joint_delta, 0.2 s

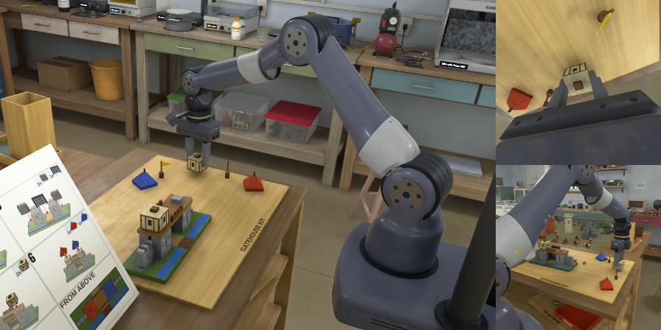R joints 16 55 57 0 68 -97, 618 -165 52, -1 0 -100, 99 -17 -1, 40. Torso joints 487. Base. Camera 120 879 622, 29 -85 -45, -93 -35 7

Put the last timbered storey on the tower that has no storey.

R468454545500502513494 B500500500
